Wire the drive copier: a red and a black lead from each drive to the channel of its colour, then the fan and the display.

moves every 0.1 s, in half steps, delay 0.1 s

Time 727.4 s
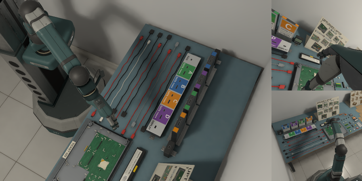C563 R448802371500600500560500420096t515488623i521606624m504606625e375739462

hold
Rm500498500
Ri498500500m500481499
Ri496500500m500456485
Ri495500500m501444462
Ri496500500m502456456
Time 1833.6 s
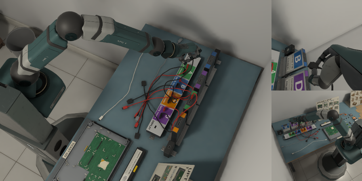C563 R544801435537591482585474545009t518529607i518562609m506545563e430710417

R534512513471478494500
R535512514471478494500i502491496
R535512514471478494500t499504498i502492496
R533512516471478494500
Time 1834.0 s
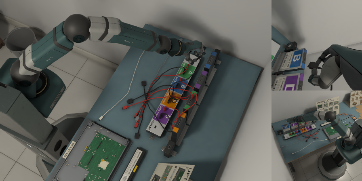C563 R552803437545584470575482563009t518529607i518562609m506545563e435716419

R533512516473478493500t499505497i501491495
R533510516471478491500t500504498i501492496
R530510515471478491500t500505498i501491496
R530512515471478494500t500506497i502490495
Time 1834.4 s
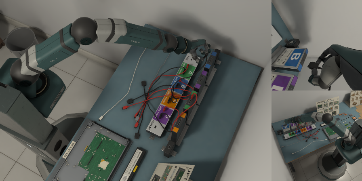C563 R559805440555574461563494577009t518529607i518562609m506545563e439723421

R529514516471478494500t500505498i502491496
R529518516471478491500t500504497i502492496
R526522516474480491500t499504498
R515534511482486496500
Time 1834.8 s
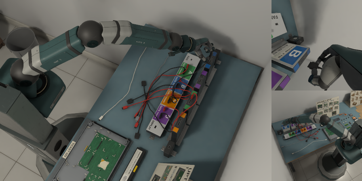C563 R566808443565562457550508586009t518529607i518562609m506545563e443731424

R506540505
R501528502
hold
hold
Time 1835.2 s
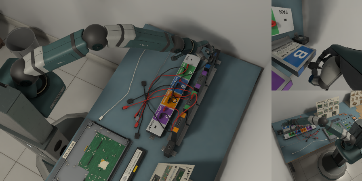C563 R568814444568559456546513588009t518529607i518562609m506545563e444736424

hold
R503492508
R509486516501498502500
R515490528502498503500
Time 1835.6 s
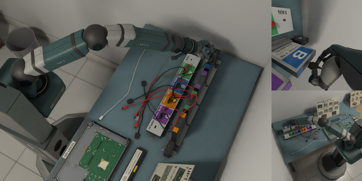C563 R568813446568559457546512588009t518529607i518562609m506545563e445736425

R518496539502498503500
R517500542501496504500
R515500538501496504500
R507500524
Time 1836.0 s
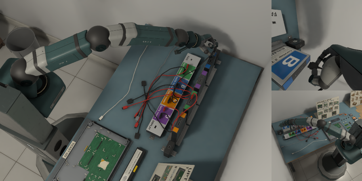C563 R572812454567562459543513589009t518529607i518562609m506545563e446744428

hold
hold
Rt501504498m500500501
B499500500
B491500500
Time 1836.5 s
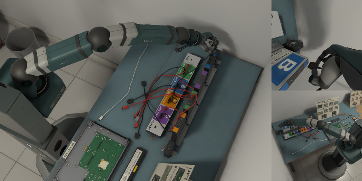C563 R572812455567562459543513589009t518529607i518562609m506545563e446745428

B478500500
B469500501
B472500501
B485500501
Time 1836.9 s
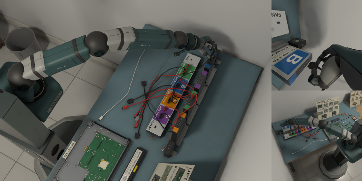C563 R568812445567562459543513589009t519529607i519562609m506545564e442745419

hold
hold
hold
hold
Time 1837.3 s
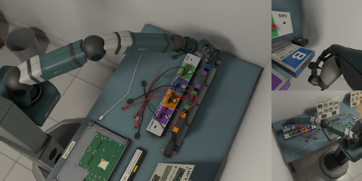C563 R567812445567562459543513589009t519529607i519562609m506545564e441745418

hold
hold
hold
hold
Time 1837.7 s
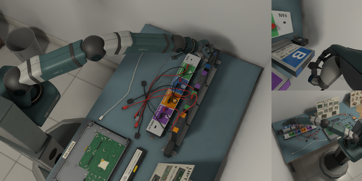C563 R567812445567562459543513589009t519529607i519562609m506545564e441745418

R500506500
R502514499501500502500
hold
hold
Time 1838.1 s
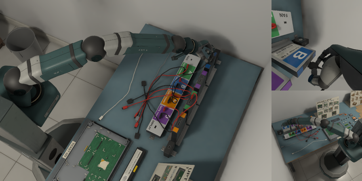C563 R567814444566563459543513589009t519529607i519562609m506545564e442746418

R499498498500500500500
hold
R500500500
R500502500
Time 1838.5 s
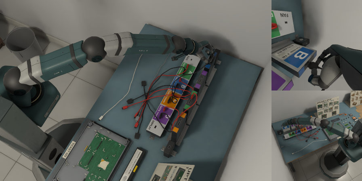C563 R567814444566563459543513589009t519529607i519562609m506545564e442746418

R500504500
R499504498
hold
R498502497
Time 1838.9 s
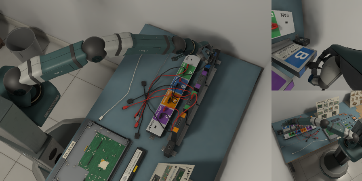C563 R567815444566563459543513589009t519529607i518562609m506545564e442746418

R497502495
R497502495
R498502497t500505497i501491496m500500499
R499502498500500500500t500504498i501493497
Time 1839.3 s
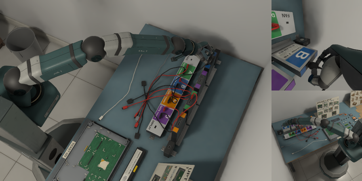C563 R567815443566562459544513589009t519529607i518562609m506545564e442745418

hold
R500502500
R501502504t500505497i501492496
R502502506t500506497i501491496
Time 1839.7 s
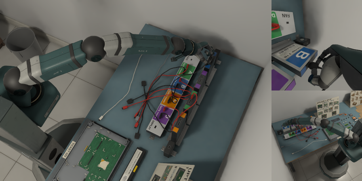C563 R567815444566562459544513589009t519529607i518562609m506545563e442745418

R502502506i501490495
R502500503t500504498i501493497
R504500502
Ri501492496
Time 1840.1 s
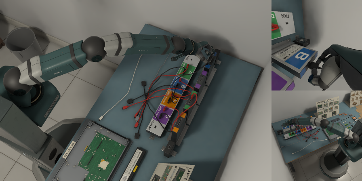C563 R567815444566563459543513589009t518529607i518562609m506545563e442746418

R502502503t500506497i501491496
Ri502490495
Rt501507497i502489495
R501502502500500500500t501508496
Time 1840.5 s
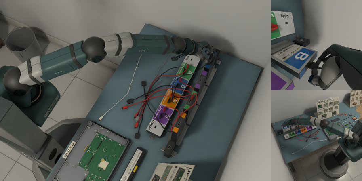C563 R567815444566563459543513589009t518529607i518562609m506545563e442747418

Rt501509496i502488494
hold
R500504500503502498500t501510495i502487493
R500506500507504495500
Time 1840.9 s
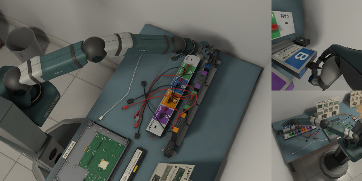C563 R567815445566563459544512589009t518529607i518562609m506545563e442746418

R499506498508506494500i503487493
R500508497509506496500
hold
hold
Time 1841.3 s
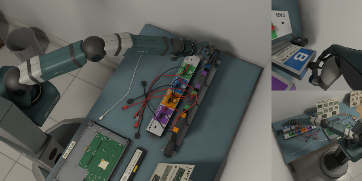C563 R567815444567563460547505588008t517530607i519562609m506545563e442745418

R500508500500500500500
hold
Rt503512495i502485492
R499510498503502498500t503516492i502481488
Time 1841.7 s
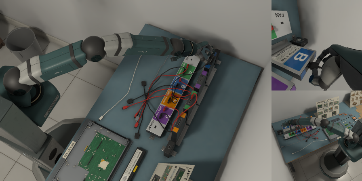C563 R567815444567563461547505588008t517530607i520562609m506545563e442745418

R499512498507504493500t503517492i502480488
R498514497509504491500
R498514497508504494500t504517492
R500514497505502497500
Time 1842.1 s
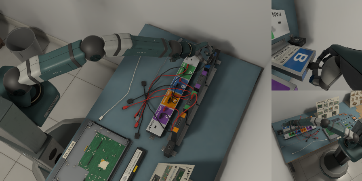C563 R567815444569561462550497587008t516530607i518562609m506545563e441744418

hold
hold
hold
hold
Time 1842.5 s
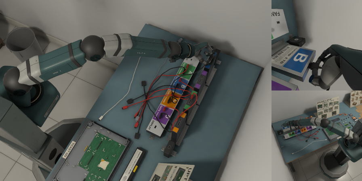C563 R567816444570561463550496587008t517530607i518562609m506545563e441744418

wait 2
R500512497503502500500t505520489i505478486
R500516497t505526484i506473480
R500518497503502498500
Rt506527483
R499520498503502500500i507472479
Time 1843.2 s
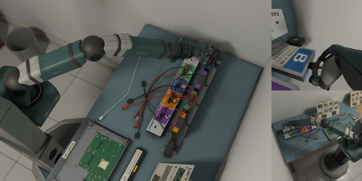C563 R567816444570561463551493586008t516530607i518562609m506545563e441743418

R499522498503502500500
R500524497504502499500
R500526497
Rt505527483
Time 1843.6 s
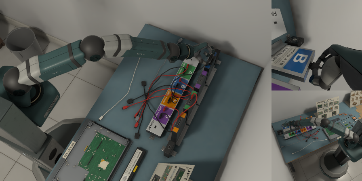C563 R567816444571561464552490585008t516530607i518562609m506545563e441744417

R499524498500500500500
hold
hold
hold
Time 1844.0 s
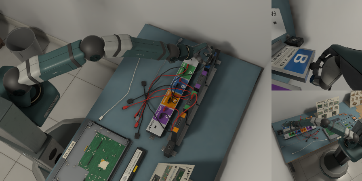C563 R567816444571560464552489585008t515531606i518563609m506545563e441743417

hold
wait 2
R502522499
R502524499
hold
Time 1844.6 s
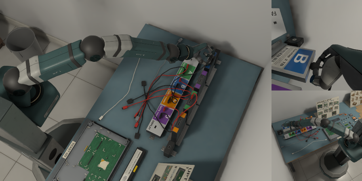C563 R567817444571560464552489585008t515531606i518563609m506545563e441744417

R500526500
R500528500
hold
R502530499
R500532500
hold
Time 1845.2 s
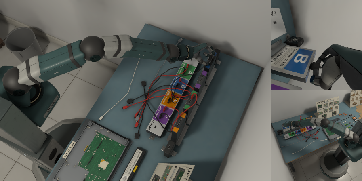C563 R567817444571560464552489585007t514531606i518563609m506545563e441744417

hold
hold
hold
hold
R498520501498500504500
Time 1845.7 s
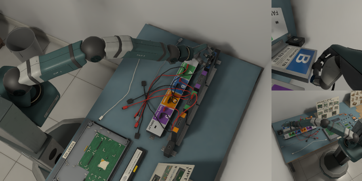C563 R567818444571561464552489585007t514531606i518562609m506545563e442745417

R500520500496498505500
R500520500495498503500
R501520502495498503500
hold
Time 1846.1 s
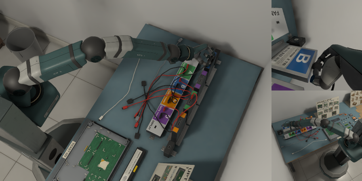C563 R567818444570561464552491585007t515531606i518562609m506545563e442745417

R501520502497498502500
R500522503
R498522501
hold
